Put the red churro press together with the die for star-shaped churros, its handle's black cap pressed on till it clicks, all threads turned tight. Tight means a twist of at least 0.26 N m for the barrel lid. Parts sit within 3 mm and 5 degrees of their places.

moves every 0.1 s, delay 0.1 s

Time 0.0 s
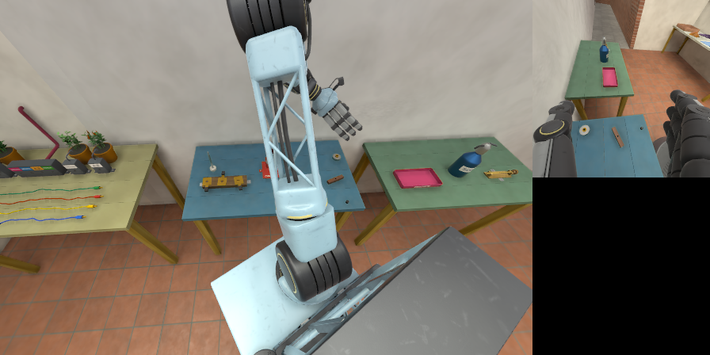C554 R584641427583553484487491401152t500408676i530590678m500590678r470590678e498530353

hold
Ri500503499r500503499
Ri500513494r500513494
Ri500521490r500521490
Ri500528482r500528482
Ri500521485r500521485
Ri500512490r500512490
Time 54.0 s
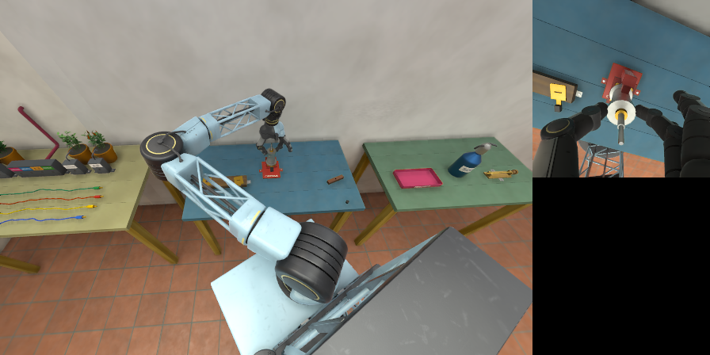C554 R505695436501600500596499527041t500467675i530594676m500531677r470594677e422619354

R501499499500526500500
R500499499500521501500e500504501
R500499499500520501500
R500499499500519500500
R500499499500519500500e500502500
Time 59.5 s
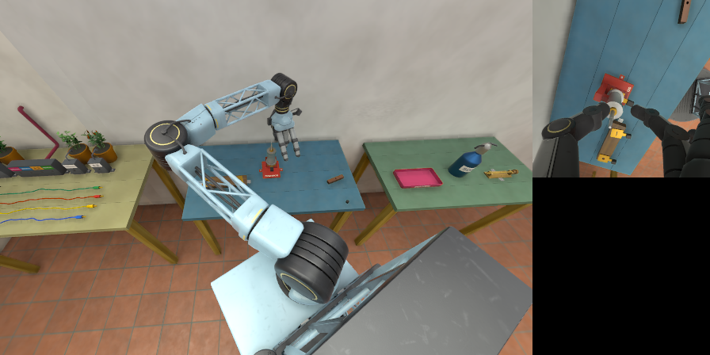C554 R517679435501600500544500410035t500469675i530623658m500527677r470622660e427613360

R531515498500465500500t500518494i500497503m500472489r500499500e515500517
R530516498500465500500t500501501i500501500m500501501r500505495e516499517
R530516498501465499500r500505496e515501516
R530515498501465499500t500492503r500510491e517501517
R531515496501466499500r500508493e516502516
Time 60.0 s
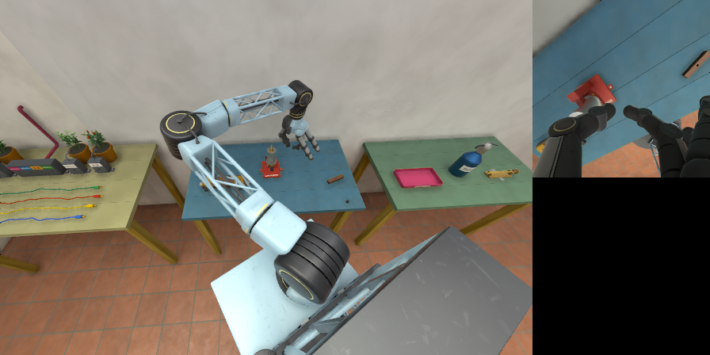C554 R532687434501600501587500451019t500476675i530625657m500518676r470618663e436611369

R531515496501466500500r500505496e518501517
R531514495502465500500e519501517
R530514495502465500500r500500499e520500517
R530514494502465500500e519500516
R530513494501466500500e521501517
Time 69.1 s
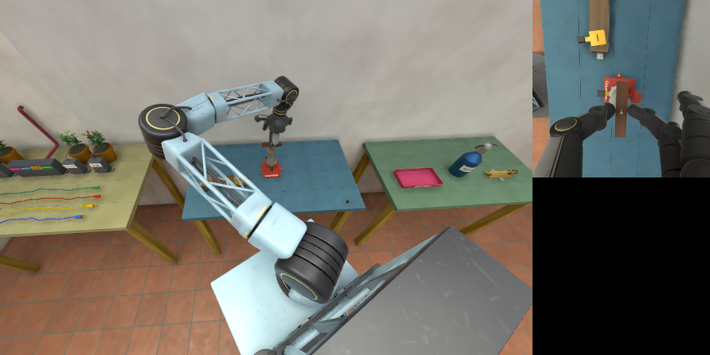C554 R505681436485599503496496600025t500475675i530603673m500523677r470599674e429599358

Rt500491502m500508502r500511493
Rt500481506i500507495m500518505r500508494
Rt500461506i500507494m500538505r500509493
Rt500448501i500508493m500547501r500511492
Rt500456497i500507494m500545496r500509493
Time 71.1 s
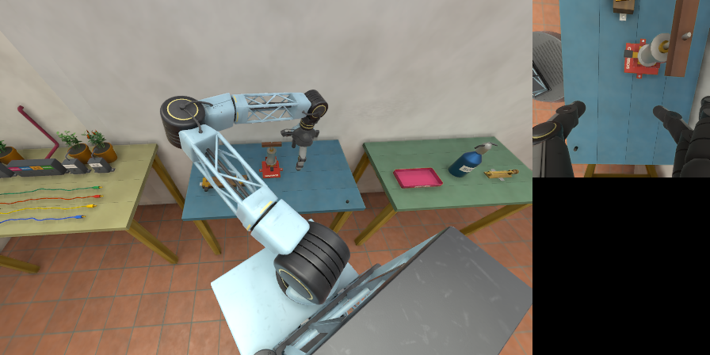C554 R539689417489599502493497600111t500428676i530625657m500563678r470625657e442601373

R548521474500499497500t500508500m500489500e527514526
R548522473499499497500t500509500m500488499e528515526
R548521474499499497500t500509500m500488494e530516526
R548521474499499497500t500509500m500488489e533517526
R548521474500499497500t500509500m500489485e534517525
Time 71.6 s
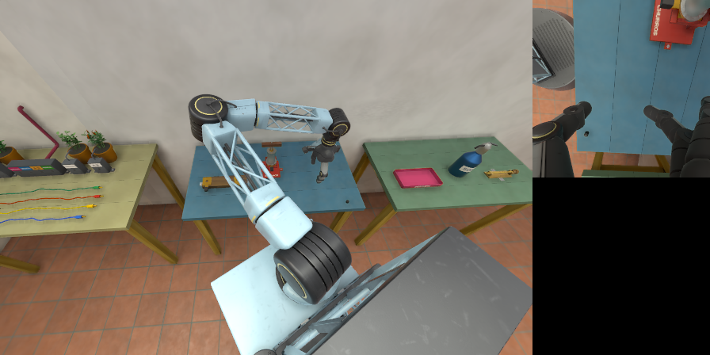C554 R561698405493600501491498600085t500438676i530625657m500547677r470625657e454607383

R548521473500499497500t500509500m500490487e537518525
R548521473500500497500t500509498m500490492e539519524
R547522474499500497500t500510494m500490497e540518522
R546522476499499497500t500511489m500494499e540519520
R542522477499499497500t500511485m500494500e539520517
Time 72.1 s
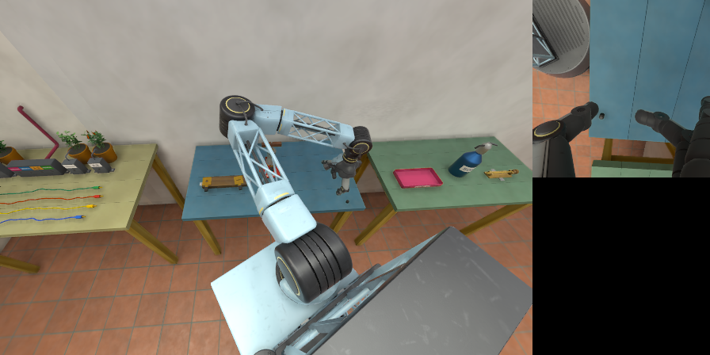C554 R587710390497600500490499599052t500453673i530625657m500529660r470625657e478617398

R536522481t500511487m500496500e534521514
R526521485500500498500t500510491e524518510
R517520491t500508496e517516506
R508515495t500506499e509512503
R503509498500500499500t500505501e502507501
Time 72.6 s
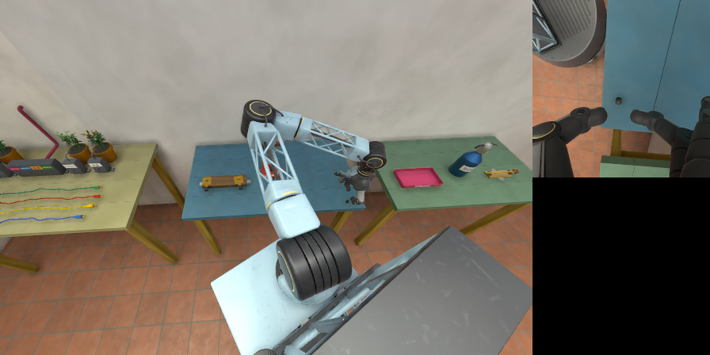C554 R602720382499600500489500599032t500469657i530625657m500524660r470625657e491625403

Rt500503501m500499500e498499500
Rt500504499i500498502m500496498r500499501
R500500500t500501500i500499500m500500499r500499500
R500502499m500499500
R500508500t500501501i500501499m500502501r500501499e500508500
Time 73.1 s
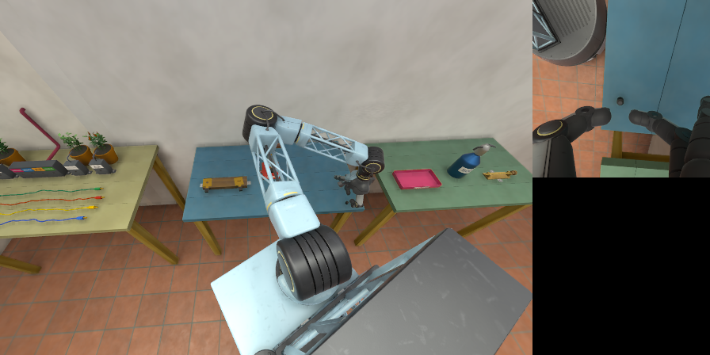C554 R602725382500600500489500599025t500473657i530624658m500521659r470624658e491629403

R500517500r500505496e500513501
R500523500r500505496e502515501
R500521500t500502500m500498500e502513500
R500520499t500505500m500495500
R500514500t500505500
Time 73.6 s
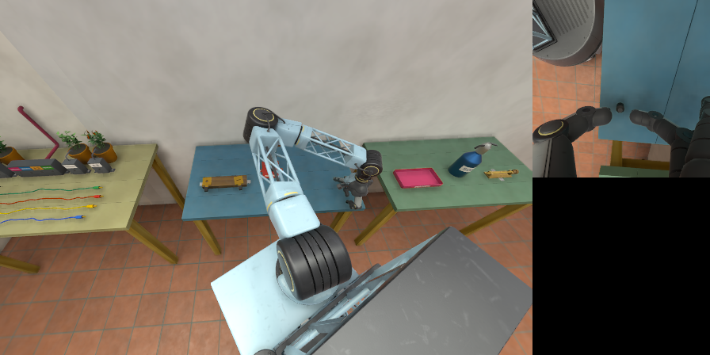C554 R602730382500600500489500599026t500474658i530625657m500523660r470625657e491632403

Rt500505500m500495500
R500502500t500504500m500495500
Rt500503500m500495500
Rt500504499m500495500
Rt500504499m500495500
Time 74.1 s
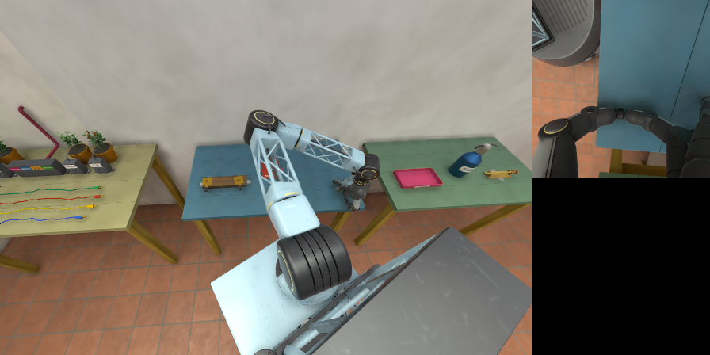C554 R602735382500600500489500599013t500480658i530625657m500516660r470623658e492634403

Rt500505496i500497503m500490494r500499500
Rt500512492i500493506m500480486r500496503
Rt500517488i500493506m500473479r500493506
Ri500493506m500474481r500493505
R498494501t500518489i500492506m500472481r500494504
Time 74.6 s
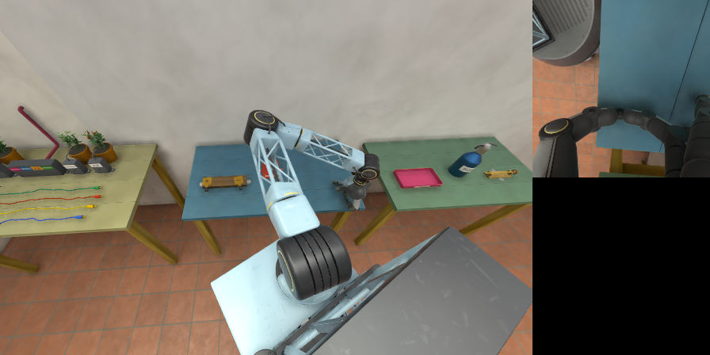C554 R602734382500600500489500599008t500482657i530619662m500513659r470616665e492634403

R496483502i500492506r500494504
R488470506500501500500i500492506r500492505
R479461511500503501500i500492505r500492505e475475492
R470458516500504502500r500492505e467472488
R464459519499504503500i500497502r500493504e463470485
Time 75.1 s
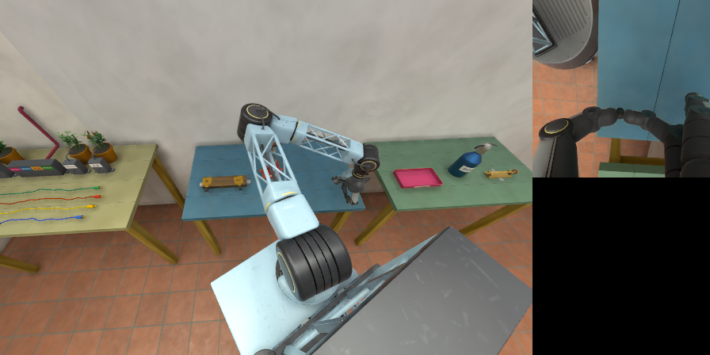C554 R595719386500600500492500600008t500482657i530606671m500513660r470605672e483623400

R461461520499504503500i500496502e463469483
R460461521499504502500e461472480
R459463522500503502500e462474478
R459464522500503501500i500497501m500471480r500498501e461476475
R458464522500502501500i500496502e464477474
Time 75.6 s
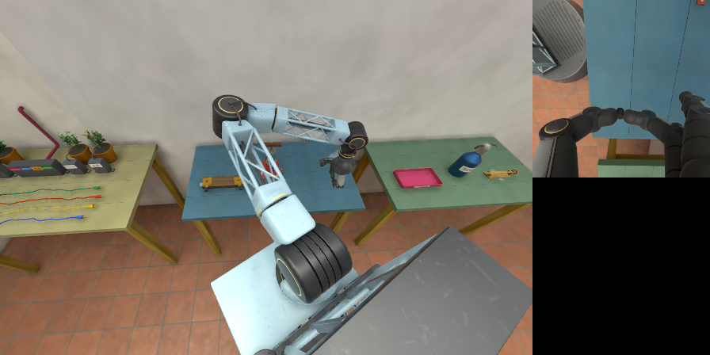C554 R575701397497600500498500600008t500482658i530602673m500513660r470600674e463610390

R457466523500502501500e465481473
R456468524i500496502m500472480r500498500e466483472
R455471524500501501500e468486472
R454473525r500498501e468488471
R453475526i500498501r500497501e470490471
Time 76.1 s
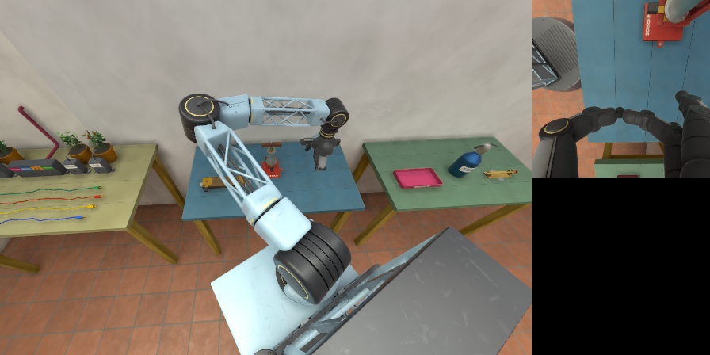C554 R552685409496600500501500600007t500482658i530597676m500512660r470597675e445602375

R452479526499500500500e472494472
R451482528500499499500e473497472
R450486528e475501474
R449489528500498500500e477501475
R450491528500498499500e481502478
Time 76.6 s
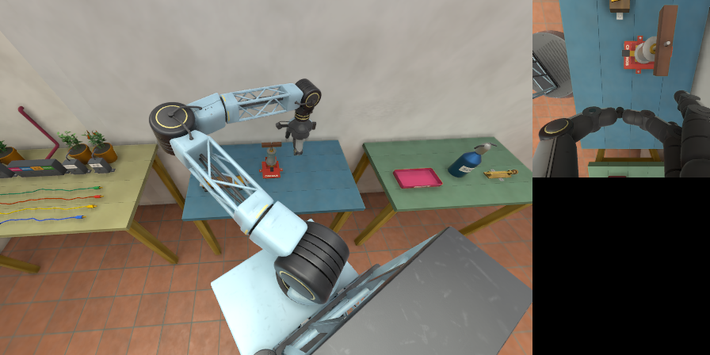C554 R530677422498600500500500600007t500482658i530596676m500512660r470594676e433601364

R451493528500497499500e483503480
R455496525501497499500e485506483
R462501521501498499500e488508487
R472507516
R483512510501499500500
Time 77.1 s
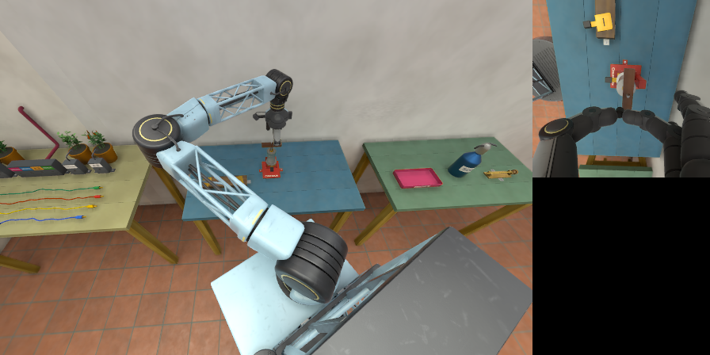C554 R507676435501600500496500600006t500482658i530596676m500512660r470594676e424605353

R492512505
hold
hold
hold
R500500500
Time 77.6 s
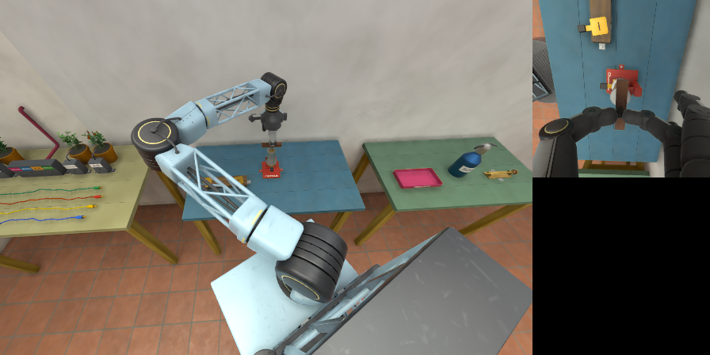C554 R505679436501600500495500600006t500482658i530596676m500512660r470594676e423606353

R500501501499500500500
R500501503497500499500
R500503503
R500504501
R500504499e499505500
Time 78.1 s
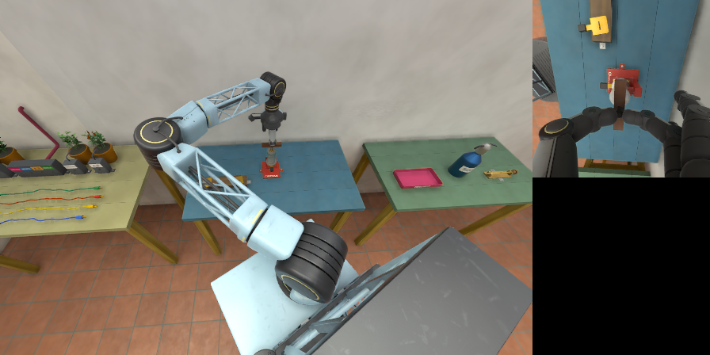C554 R505679437502600498495502600007t500482658i530596676m500512659r470594676e424607354

R500500500e500500500
hold
hold
hold
hold
hold
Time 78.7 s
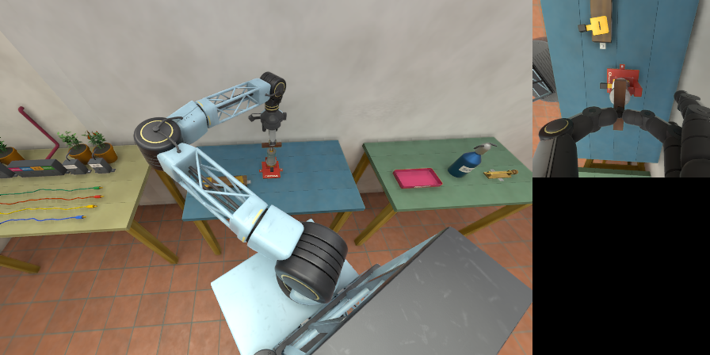C554 R505679437501600498495502600007t500482658i530596676m500512660r470594676e424607354

hold
R500499500
R500499499499500499500
R500499499498500499500
hold
R500502500498500500500
R500503500499500500500
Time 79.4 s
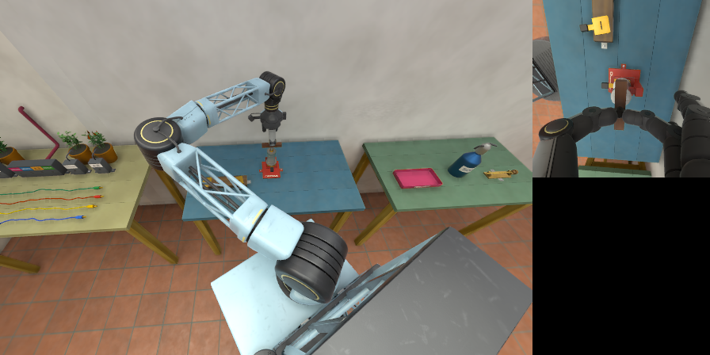C554 R505679437502600496495504600006t500482658i530596676m500512660r470594676e424607354

R500504500
R501503500
R501503499
hold
R500501500
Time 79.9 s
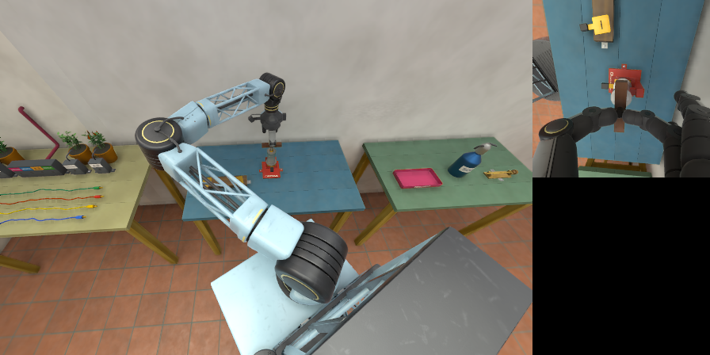C554 R505681437502600495495505600007t500482658i530596676m500512659r470594676e424607355

hold
hold
hold
R500504500
R500507500
R500510500
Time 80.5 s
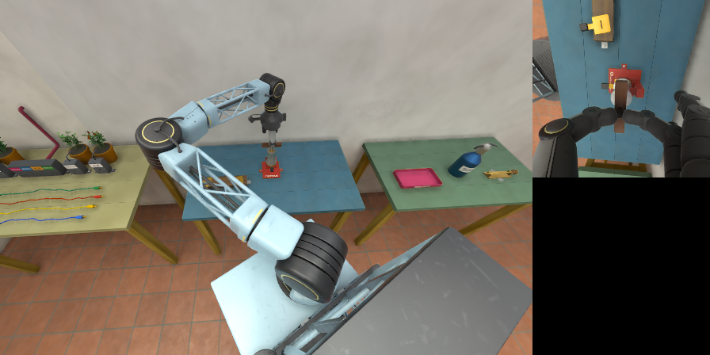C554 R505681437502600495495505600007t500482658i530596676m500512659r470594676e424607355

R500514500
R500517500e499512502
R500520500
R500521500
R500522500i500499500m500473484
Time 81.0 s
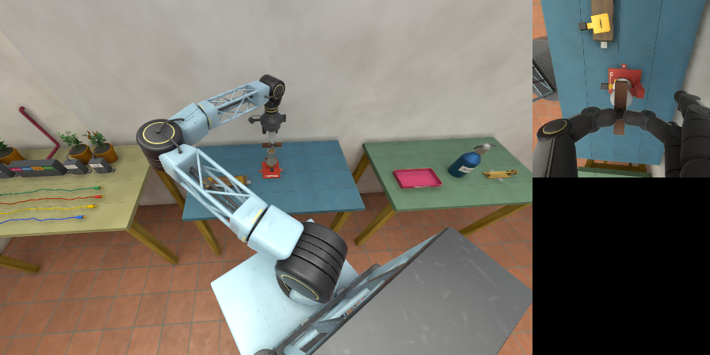C553 R505682437503600495495505600008t500481655i530596676m500512656r470594676e424609356

R500522500
hold
R500516500
R500510501
R500504501
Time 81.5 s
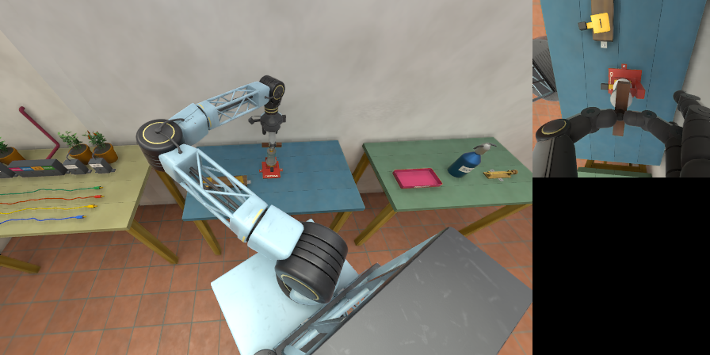C554 R505682437503600495495505600008t500481654i530594676m500513657r470594676e424608355

R500498500e500500500
R500495500
R500494500m500472481
R500494500
hold
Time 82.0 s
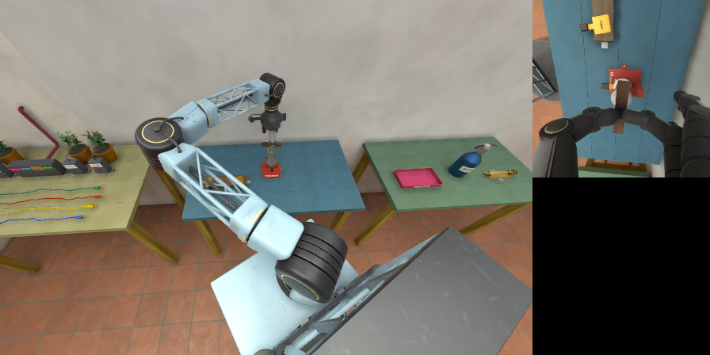C554 R505680437502600495495505600006t500482657i530594676m500512660r470594676e424607355

hold
hold
R500501500500498500500
R500502500500497500500
R500502500500496500500
R500501500500496500500t500514492m500478485
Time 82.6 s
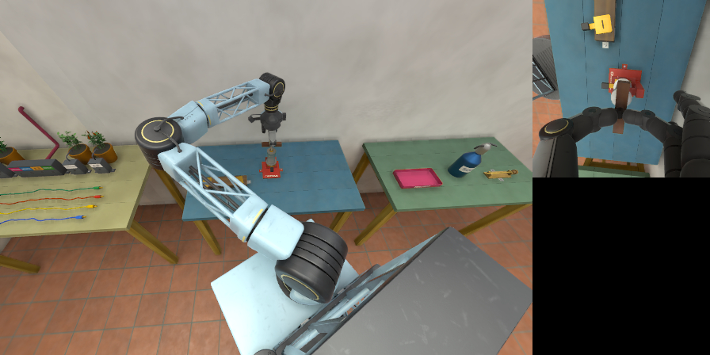C554 R505681437502600495492505600006t500482657i530594676m500512660r470594676e424607355

R500502500t500505498m500492496
Rt500499500m500500501
R501502500m500501500
Rt500499499
Rt500498500m500502500
Rt500496499m500504500
